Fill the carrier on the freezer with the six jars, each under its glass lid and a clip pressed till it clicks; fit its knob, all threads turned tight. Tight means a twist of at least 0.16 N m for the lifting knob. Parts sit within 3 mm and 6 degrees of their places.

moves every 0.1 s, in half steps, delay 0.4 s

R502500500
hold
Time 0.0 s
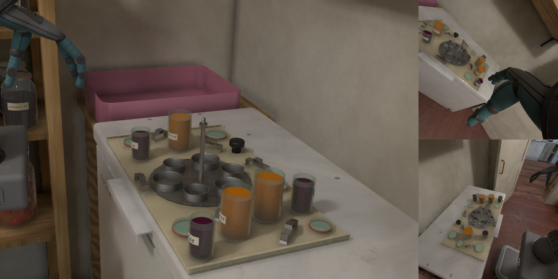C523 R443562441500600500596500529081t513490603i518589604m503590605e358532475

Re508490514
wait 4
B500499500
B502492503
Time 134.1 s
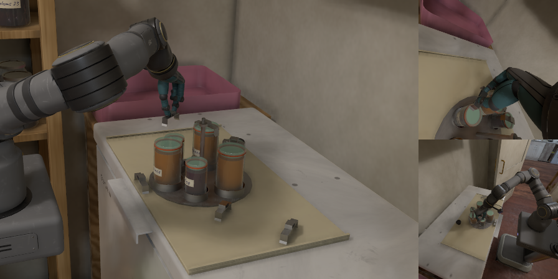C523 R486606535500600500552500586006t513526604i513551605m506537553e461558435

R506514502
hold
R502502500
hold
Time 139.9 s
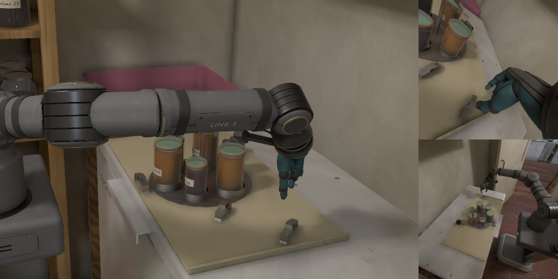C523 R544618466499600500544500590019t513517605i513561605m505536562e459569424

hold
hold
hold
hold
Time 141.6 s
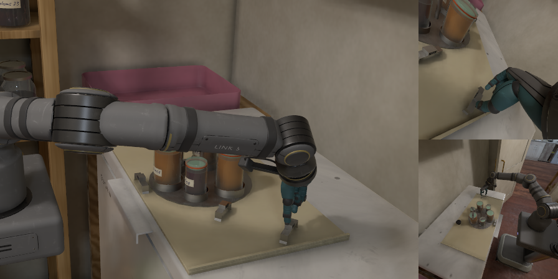C523 R546630466499600500544500590019t513517605i513561605m505536562e462572426

hold
R500502500500502500500t500505500i500496500
R500500500
hold
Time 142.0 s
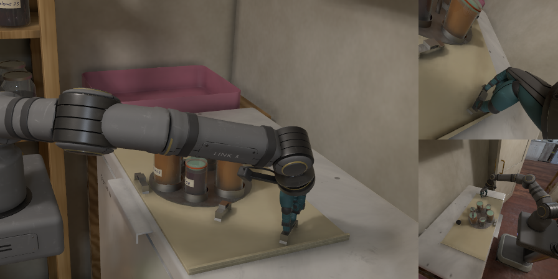C523 R546633466500600500544500590019t513517605i513561605m505536562e462572427

Rt500505500i500495500
Rt500505500i500495500
Ri500495500
Rt500504500i500494500
Rt499500500i500494500
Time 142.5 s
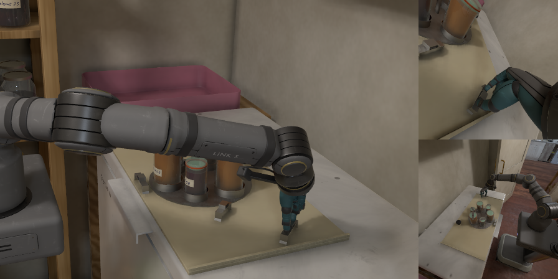C523 R546633466500600500545500589014t513521605i513559605m505536562e462572426

Ri500493500
Ri501492499
Ri501492499
R500500500t501506499i501494498
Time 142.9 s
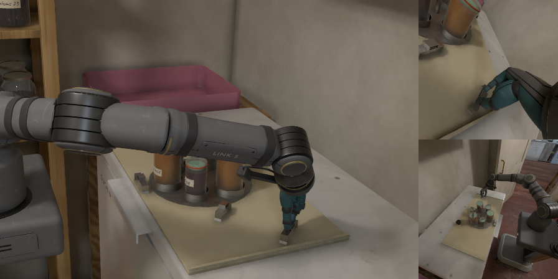C523 R546633466500600500545500589009t513524605i513555606m505536562e462572426

R498488502t501511497i501492497m500500498
R496470506t502515496i502489496m500500497
R486444522
R474424540m500500497
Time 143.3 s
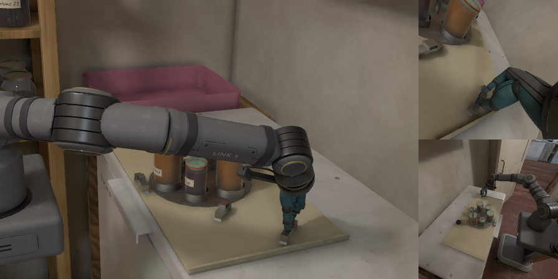C523 R546633466500600500545500589008t512523605i513550606m505536562e462572426

R462406560t501512497
R452400572500502500500i501488496m500500497
R445400584
R439406590
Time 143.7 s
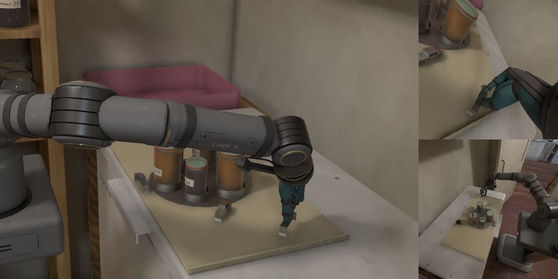C523 R545628468500600500545500589006t513525605i514550606m505536559e461570426

R435418596500502500500m500500498
R429430600
R427448602
R427468598m500500498
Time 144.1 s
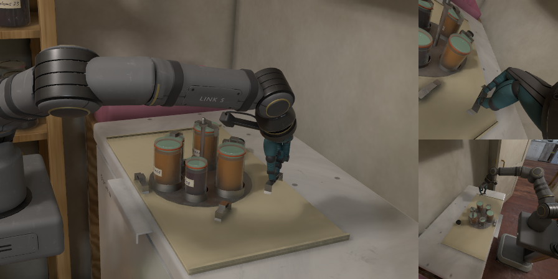C523 R537612479500600500546500589006t513525605i513550606m505537557e456558427

R439492580
R456512560502502502500
R478522536m500501499
R494526518
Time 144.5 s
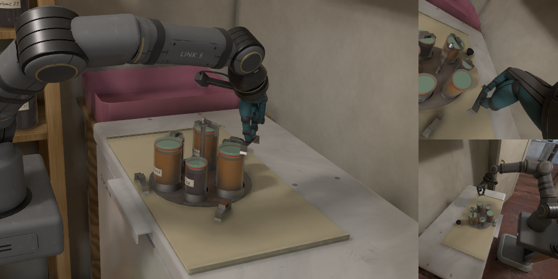C523 R526600496501600500547500588006t513525605i513550606m505537555e450546430

R504520506500500500500
R506516502
hold
hold
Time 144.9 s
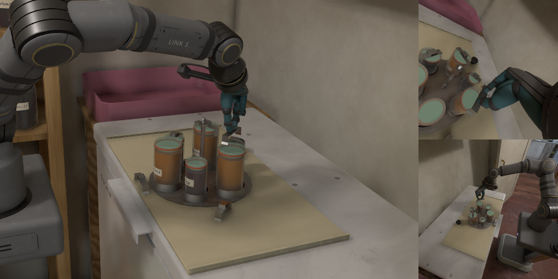C523 R519602505500600500548500588006t513525605i513550606m505537553e448542434

hold
hold
hold
R502508500
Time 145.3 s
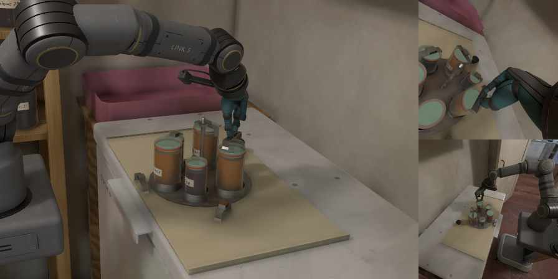C523 R519604506500600500547500588007t513525605i513550606m505538553e449542434

R502518502
R502526502
R500528502
R500526500
R500522500
R500520500
R500520500
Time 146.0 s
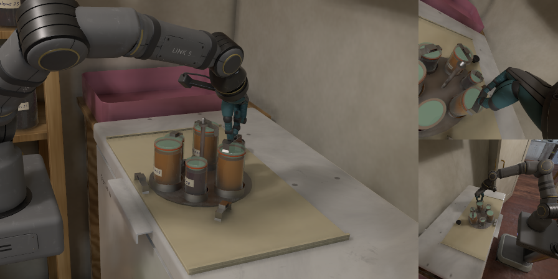C523 R520607506500600500547500588007t513525605i513550606m505538553e450543434

R500522500
R500526500
R500530500
R502530500
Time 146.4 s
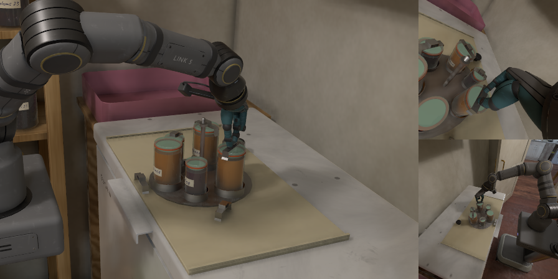C523 R520611506500600500548500588007t513525605i513550606m505538553e451544434

hold
hold
R500522498
R500514498
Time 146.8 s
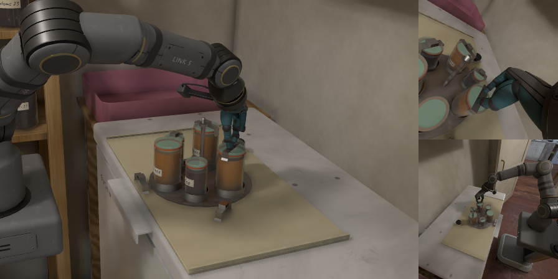C523 R520611506501600501548499588007t513524605i513550606m505538553e451544434

R500508498
R500504498
hold
hold
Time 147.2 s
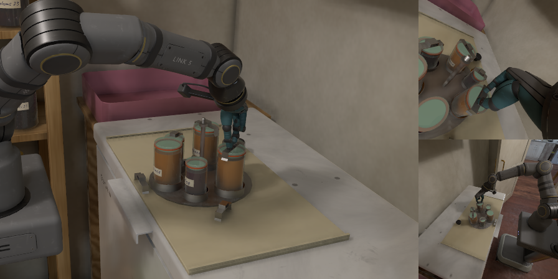C523 R520611506501600500548499588007t513524605i513549605m505538553e451545435

hold
R502502500t501506498i501494498
Rt500499500i500499500
R502500500i500501500
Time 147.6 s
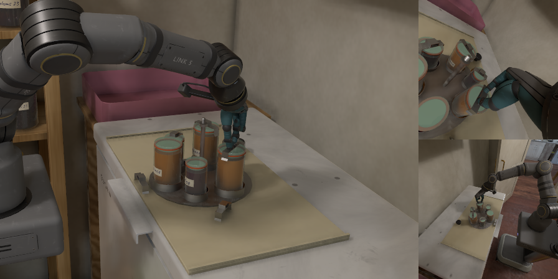C523 R520611506500600500548500588007t513524605i513550606m505538553e451544434

Rt500499500i500502500
R500498498t500498500i500503500
R500496498t500498500i499504500
R500484496t500493500i499511500m500499503e492490504
R498470490500498500500t500495500m500498504
R494460468t500497500i500506500m500499506
R490460442500496500500m500500505
R489484418500496500500m500501505
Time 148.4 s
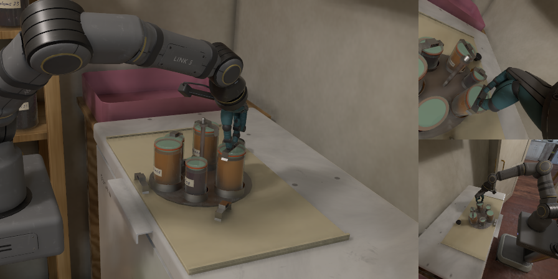C523 R520611506500600500547500588012t513521605i513553606m505538553e451544434

R487516408500496500500m500500502
R485556408500496502500m500500502
R483582414500494502500
R484588434
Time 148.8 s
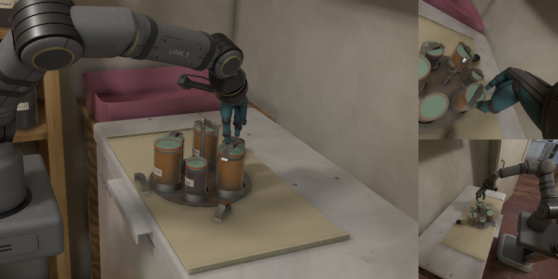C523 R519605502500600500547500588019t513517605i512561606m505536559e447542432

R488582454500496500500m500500501
R496562478
R502544492
R506526500
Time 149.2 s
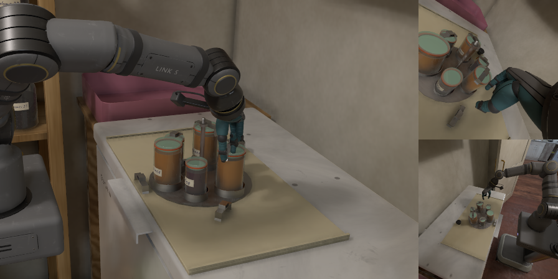C523 R516611487500600500544500590019t513517605i513561606m505536561e442546423

R506514502
R504508502
hold
hold
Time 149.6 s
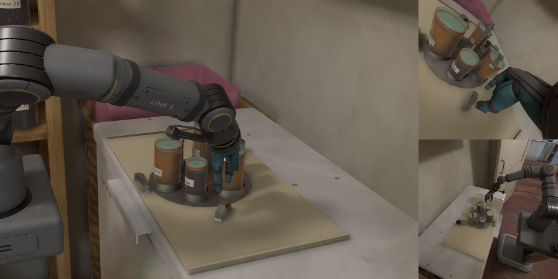C523 R515623481500600501543500590019t513517605i513561606m505536562e443551419

hold
R500512502
R500526502
R500540502
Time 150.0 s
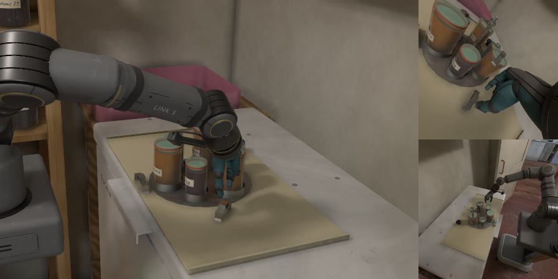C523 R516625482500600500543500590019t513517605i513561606m505536562e444552419

R500542500
R500536500
R500524500
hold
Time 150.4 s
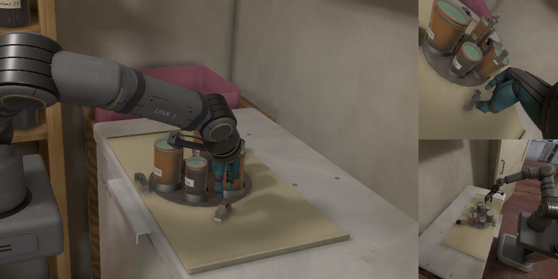C523 R516627482500600500543500590019t513517605i513561606m505536562e445552419

hold
R500502500
hold
hold
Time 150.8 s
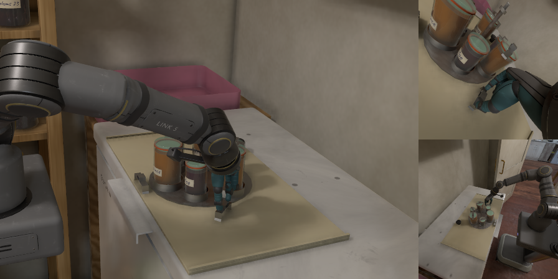C523 R516633482500600500543500590019t513517605i513561606m505536562e446555418

R500500500t500506500i500494500
R502498500
Rt500507500i500493500
Rt500506499i500492499
Rt500505500i501493500
Rt500505500i501493500
Rt500501499i500497499
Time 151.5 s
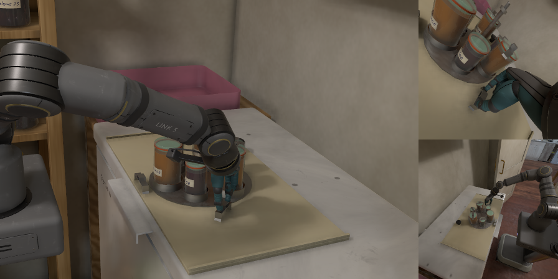C523 R516633482500600500543500590015t513520605i512559606m505536562e446555418

Rt501506498i501494497m500500499
R500500500t501510497i501490496m500500497
Rt501512497
Rm500500497
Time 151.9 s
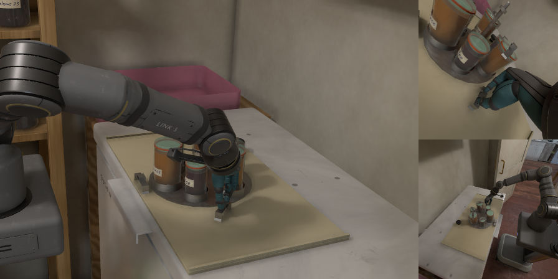C523 R516633482500600500543500590007t513525605i513552606m505536562e447555418

R500496500i502490497m500500497
R500486500
R500470502500502500500m500500497
R496444506
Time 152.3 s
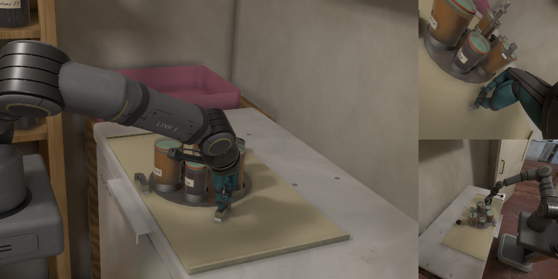C523 R516633482500600500543500590006t513525604i513551605m505536560e447555418

R490418512500504500500
R482396522m500500498
R472386532500504500500
R460390544500504502500
